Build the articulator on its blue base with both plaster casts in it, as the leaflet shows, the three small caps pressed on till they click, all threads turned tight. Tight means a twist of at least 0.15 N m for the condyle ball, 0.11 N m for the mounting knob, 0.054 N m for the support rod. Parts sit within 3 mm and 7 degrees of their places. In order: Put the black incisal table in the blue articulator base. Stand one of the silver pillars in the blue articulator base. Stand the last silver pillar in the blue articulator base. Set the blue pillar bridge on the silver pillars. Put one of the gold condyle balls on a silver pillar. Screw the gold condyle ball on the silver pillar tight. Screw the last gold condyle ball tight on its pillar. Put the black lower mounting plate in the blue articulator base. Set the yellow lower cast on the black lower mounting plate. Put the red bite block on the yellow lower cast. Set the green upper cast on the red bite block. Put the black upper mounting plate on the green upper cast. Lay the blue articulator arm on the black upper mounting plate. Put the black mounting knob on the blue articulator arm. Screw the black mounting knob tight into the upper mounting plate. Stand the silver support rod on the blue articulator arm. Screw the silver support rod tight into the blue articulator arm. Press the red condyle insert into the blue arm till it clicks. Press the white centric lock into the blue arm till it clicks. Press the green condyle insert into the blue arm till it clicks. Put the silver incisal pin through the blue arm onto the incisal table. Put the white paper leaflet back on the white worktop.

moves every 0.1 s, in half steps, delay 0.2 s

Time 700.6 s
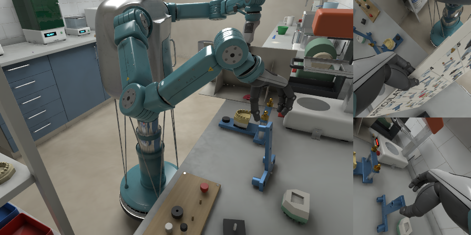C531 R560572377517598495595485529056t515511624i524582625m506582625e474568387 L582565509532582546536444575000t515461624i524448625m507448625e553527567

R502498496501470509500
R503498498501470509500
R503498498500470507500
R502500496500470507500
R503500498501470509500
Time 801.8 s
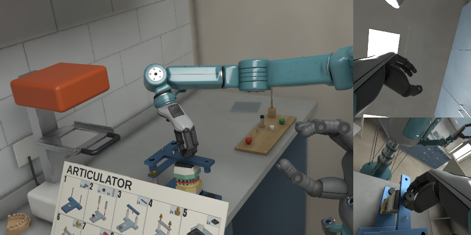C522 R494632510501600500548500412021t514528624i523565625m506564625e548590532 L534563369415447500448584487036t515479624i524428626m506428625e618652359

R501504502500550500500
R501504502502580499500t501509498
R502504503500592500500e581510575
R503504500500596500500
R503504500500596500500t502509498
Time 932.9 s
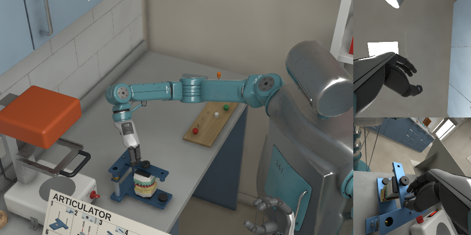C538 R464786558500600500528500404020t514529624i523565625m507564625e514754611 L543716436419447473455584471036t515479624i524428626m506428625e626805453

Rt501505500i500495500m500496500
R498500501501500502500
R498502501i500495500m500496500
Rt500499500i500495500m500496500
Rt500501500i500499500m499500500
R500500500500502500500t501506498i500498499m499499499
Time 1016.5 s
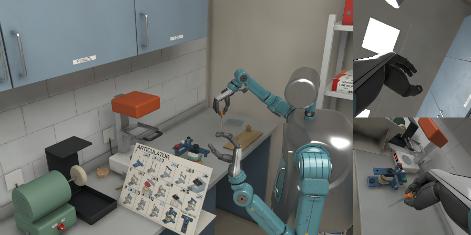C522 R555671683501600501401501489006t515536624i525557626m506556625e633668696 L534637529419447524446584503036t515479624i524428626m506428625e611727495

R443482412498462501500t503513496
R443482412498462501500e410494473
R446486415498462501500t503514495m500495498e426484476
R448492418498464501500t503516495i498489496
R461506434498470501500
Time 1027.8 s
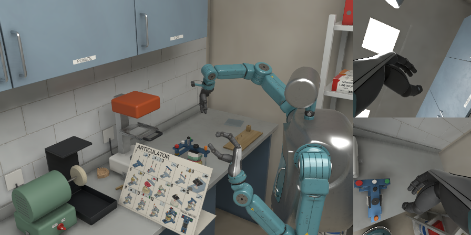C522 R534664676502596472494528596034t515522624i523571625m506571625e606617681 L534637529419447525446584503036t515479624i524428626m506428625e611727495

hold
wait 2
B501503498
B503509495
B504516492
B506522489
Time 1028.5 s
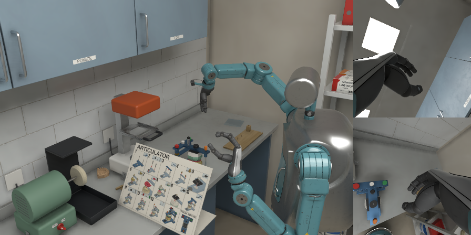C522 R535664677501596472495528596034t515522624i523571625m506571625e606617680 L533637529419447525446584503036t515479624i524428626m506428625e609726494

B508527486
B509532483
B510537480
B512542478
B514546476
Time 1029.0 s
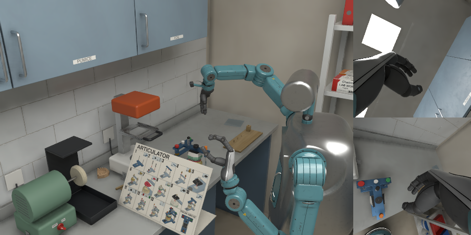C522 R533664668500596472500528596034t515522624i523571625m506571625e605617667 L524637522420447529447584506036t515479624i524428626m506428625e597726481

B515550473
B516554471
B517557469
B519560468
B519562467
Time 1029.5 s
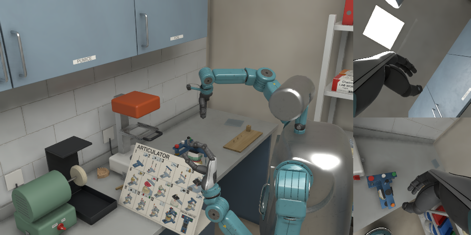C522 R530664653497596472510528596034t515522624i523571625m506571625e602617644 L506637508424447537447584511036t515479624i524428626m506428625e574726460

B520564466
B520566465
B520567464
B521568464
B521568464
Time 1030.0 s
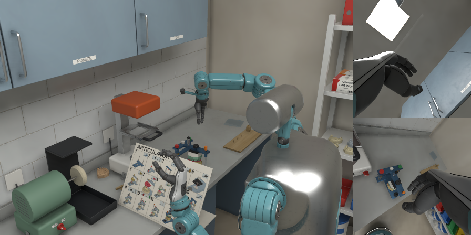C522 R524664635493596473523528593034t515522624i523571625m506571625e593617615 L480637494429447547449584518036t515479624i524428626m506428625e540726437

B521567464
B520566464
B520564465
R500500500 B519562467
B518560468
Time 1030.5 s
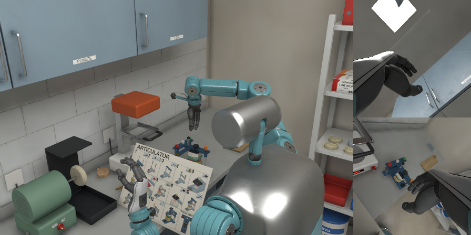C522 R515664616490596474536528589034t515522624i523571625m506571625e581617588 L451637484437447557453584525036t515479624i524428626m506428625e503726418

B517558469
B516554471
B515550473
B514547475
B513542478
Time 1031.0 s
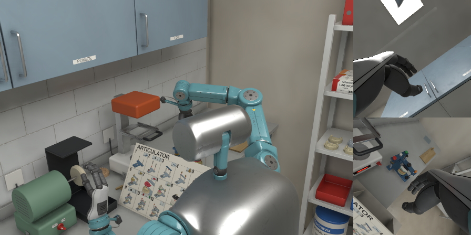C522 R505664602487596476547528584034t515522624i523571625m506571625e567617566 L426637477444447564456584531036t515479624i524428626m506428625e470726407

B511537481
B509532483
B507527485
B506522488
B505516492
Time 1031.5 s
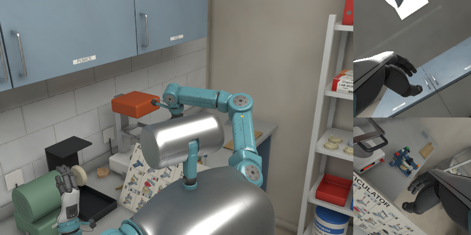C522 R497664593485596477553528580034t515522624i523571625m506571625e557617553 L409637475449447568459584534036t515479624i524428626m506428625e449726402

B503510495
B501505497
hold
hold
hold
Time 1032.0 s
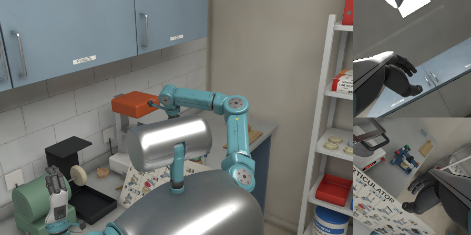C522 R495664590484596477555528579034t515522624i523571625m506571625e555617550 L404637475451447569460584535036t515479624i524428626m506428625e443726401

hold
hold
hold
R500518500
R500538497
R499556496500502500500
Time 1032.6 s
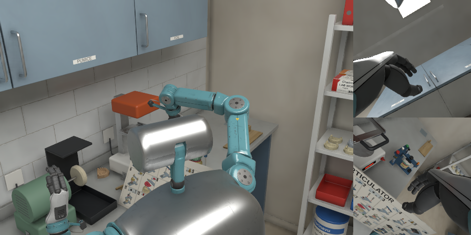C522 R495664590484596477555528579034t515522624i523571625m506571625e555617550 L404637475451447569459584535036t515479624i524428626m506428625e443726401

R495568491
R489572483500502500500
R485566479e494516508
R485552479e491508505
R489536483
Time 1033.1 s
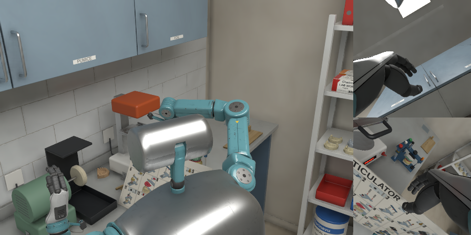C522 R493681588484596478556527578034t515522624i523571625m506571625e555623553 L404637475451447569460584535036t515479624i524428626m506428625e443726401

R492518491
R497506497
hold
hold
Rt500505500i500497500m500496500
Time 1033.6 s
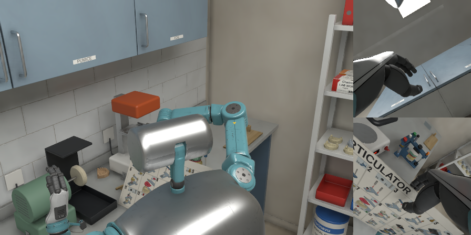C522 R491687585484596478556528578034t515522624i523571625m506571625e554624553 L404637475451447569459584535036t515479624i524428626m506428625e443726401

hold
Rt500505500i500497500m500496500
Rt500504500i500497500m500496500
Rt500504500i500497500m500496500
Rt500504500i500497500m500496500
Rt500503500i500497500m500496500
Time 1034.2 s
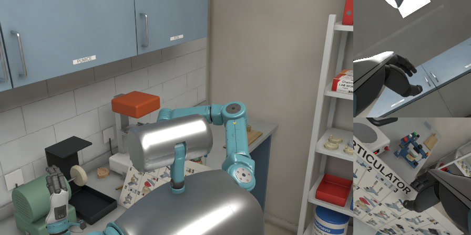C522 R491687585484596478556528578021t515529624i523566625m506565625e554624553 L404637475451447569459584535036t515479624i524428626m506428625e443726401

Rt500503500i500497500m500496500
Rt500504500i500497500m500496500
Ri500497500m500496500
Rt500504500i500497500m500496500
Rt500504500i500497500m500496500
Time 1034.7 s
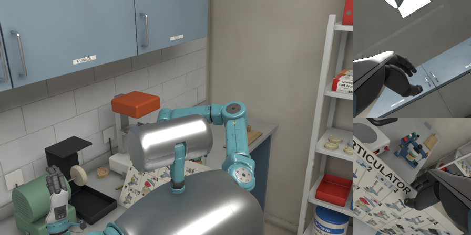C522 R491687585484596478556528578010t515535624i523562625m506559625e554624553 L404637475451447569459584535036t515479624i524428626m506428625e443726401

Rt500504500i500497500m500495500
Rt500501500i500497500m500495500
Rt500499500i500496500m500496500
Rm500500499
Ri500496501m500501500
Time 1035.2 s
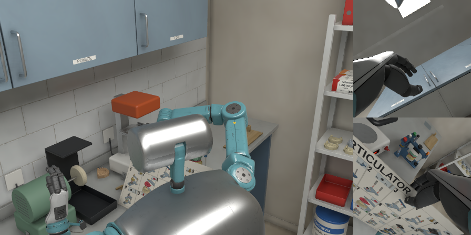C522 R491687585484596478556528578003t515537625i523557625m507553626e554624553 L404637475451447569459584535036t515479624i524428626m506428625e443726401

Ri500496501m500501500
Rt500501500i500496500
Rt501511497i499495498m499494498
Rt502521492i498492495m499490495
Rt503526489i497489494m499488494
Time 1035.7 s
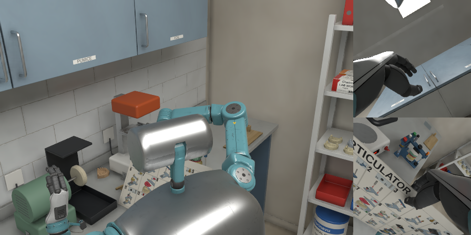C522 R491687585484596478556528578000t515537624i524552626m506553625e554624553 L404637475451447569459584535036t515479624i524428626m506428625e443726401

hold
Ri497488495
hold
Rm498488493
hold
R499498498
R495494494
R487488485502500499500
R481484477
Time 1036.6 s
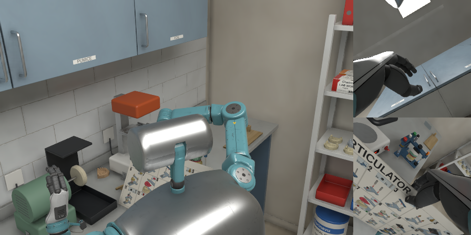C522 R491687584484596478556528578000t516540624i523552625m508552625e554624553 L404637475451447569459584535036t515479624i524428626m506428625e443726401

R476480468502500499500
R471478462502500499500
R468478459502500499500
R468480459502500499500
R472482463502500499500
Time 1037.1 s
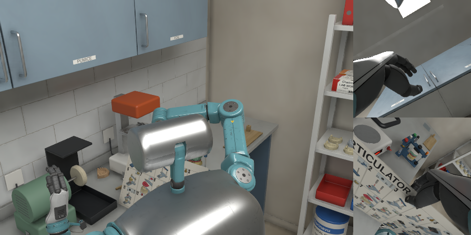C522 R485683576485597479557526578000t516540624i523552625m508552625e549620552 L404637475451447569459584535036t515479624i524428626m506428625e443726401

R477486469502500499500i498489495m497488493e475482492
R484486477
R489484486
R495478494
R497470497
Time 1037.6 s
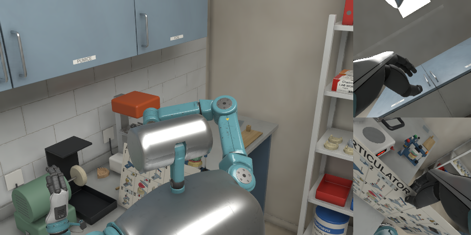C522 R479679568486597481557524579000t516539624i524552625m509551624e543617550 L404637475451447569460584535036t515479624i524428626m506428625e443726401

R499462498i497490496
R500456500
R500458500
R500466500
R500478500
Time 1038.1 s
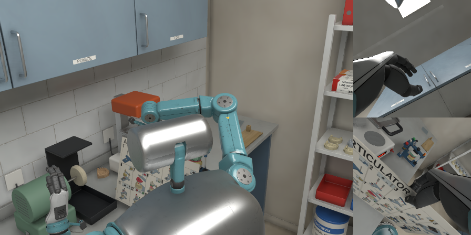C522 R479670568486597480557524579000t516540624i524552625m509551624e543613549 L404637475451447569460584535036t515479624i524428626m506428625e443726401

hold
hold
hold
B498498500
B493493499
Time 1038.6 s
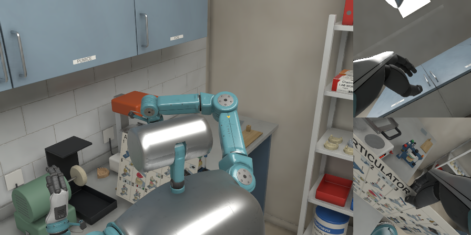C522 R479666567486597480557524579000t516539624i524552625m509551624e543613548 L404637475451447569459584535036t515479624i524428626m506428625e443726401

B486486497
B479479495
B472473494
B466468493
B461463491
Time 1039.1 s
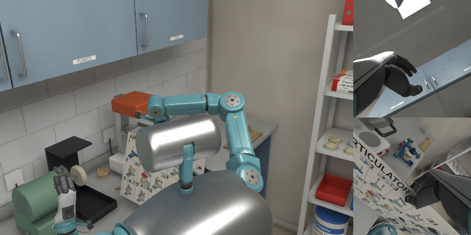C522 R490666567486597481558524578000t516539624i524552625m509551624e558613546 L414637475452447570460584536036t515479624i524428626m506428625e456726400

B457459490
B455457490
R503498500 B453455490
B453455490
B454456490
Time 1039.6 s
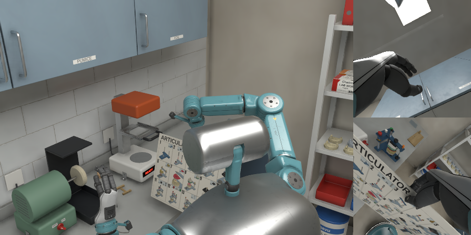C522 R527666563485597481560524576000t516539624i524552625m509551624e595613540 L448637475454447572461584537036t515479624i524428626m506428625e488726398

B456458491
Ri498491496m496488493 B459461491
B464465492
B469470493
B475476495
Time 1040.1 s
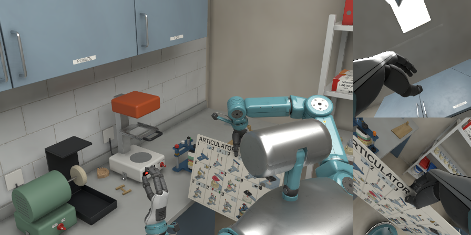C522 R566666558484597482563524574000t516539624i524552625m509551624e632613533 L484637472457447573463584539036t515479624i524428626m506428625e519726395

B482482496
B489489497
B496495499
B500496502
B503492504
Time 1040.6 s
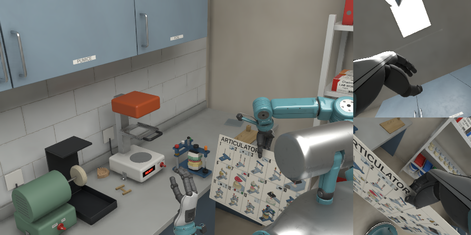C522 R584666555484597482564524573000t516539624i524552625m509551624e646613530 L500637471458447574463584539036t515479624i524428626m506428625e531726393

B505484506
B506477509
B507471511
B509465513
B511459516
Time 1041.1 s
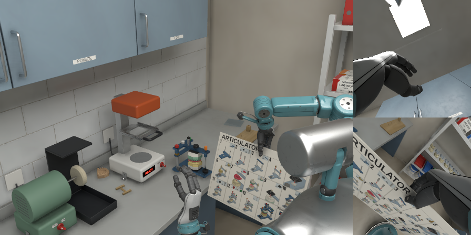C522 R585666562485597482563524574000t516539624i524552625m509551624e649613539 L503637475456447573462584538036t515479624i524428626m506428625e538726399

B513454518
Rt502525488i497492496 B515450520
B516446521
B517443523
B518440524
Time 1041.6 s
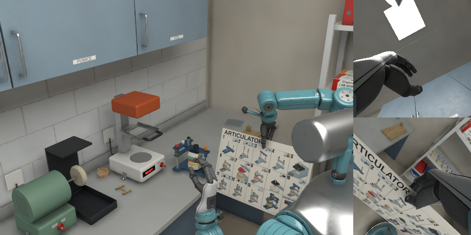C522 R592666581486597481557524578000t516540624i524553625m509551624e658613564 L516637489452447570460584536036t515479624i524428626m506428625e558726416

B519437525
B519435526
B519434526
B520433526
B520433527
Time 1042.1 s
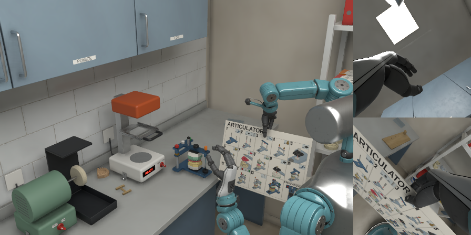C522 R599666609488597479550524583000t517540624i524554625m509551624e666613599 L533637510445447565457584531036t515479624i524428626m506428625e581726442

B520434527
B519435526
B519437525
B518440524
Rt501524489i498490496m496487493 B517443522
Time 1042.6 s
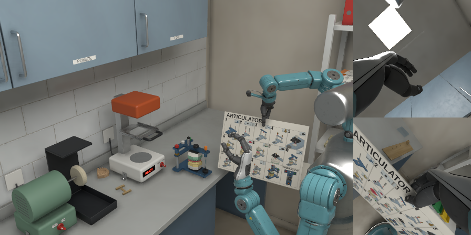C522 R604666639490597478541524588000t517540624i524554625m509551624e671613635 L548637534439447559453584527036t515479624i524428626m506428625e603726471

B515446521
B514451520
B513456518
B511461515
B510466513
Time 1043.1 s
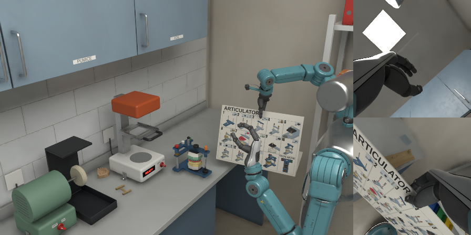C522 R606666663492597477533524591000t517540624i524554625m509551624e673613664 L559637554434447553451584523036t515479624i524428626m506428625e618726495

B508472511
B506478509
B504484506
Rt500524489i498491497 B502491503
hold
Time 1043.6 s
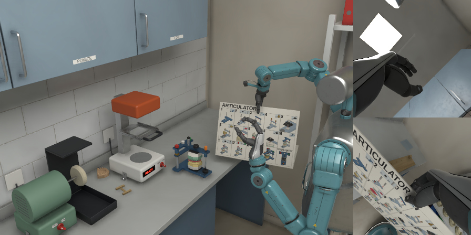C522 R605666677493597477529524593000t517540624i524554625m509551624e673613679 L563637565431447550450584521036t515479624i524428626m506428625e625726507

hold
hold
hold
hold
hold
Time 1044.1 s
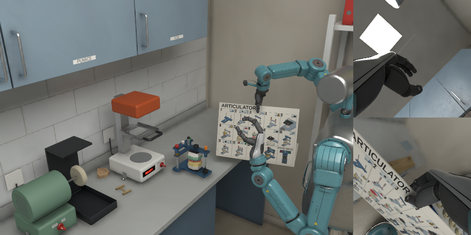C522 R605666677493597477529524593000t517540624i525553625m509551624e673613680 L564637566431447550450584521036t515479624i524428626m506428625e625726508

B504496503
B510490509
B516483514
B522477518
B527472522
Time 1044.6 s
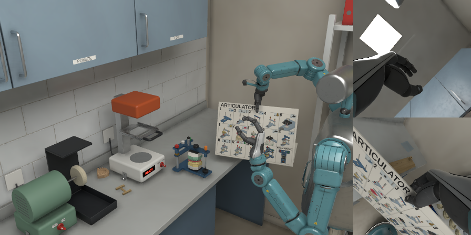C522 R603666679493597477527524593000t517540624i525554626m509551624e669613685 L563637567430447549450584520036t515479624i524428626m506428625e625726512

B532467527
B537463531
B540460533
B543457535
B545454537
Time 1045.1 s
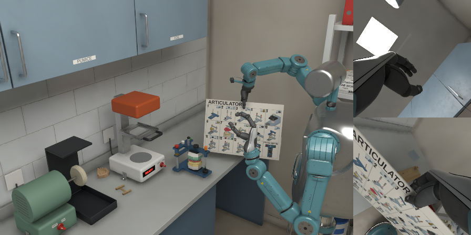C522 R585666696496597476517524596000t517540624i525553625m509551624e649613710 L557637581426447542448584514036t515479624i524428626m506428625e624726533

B547453539
B548453540
B548453539
B546454538
B544456537
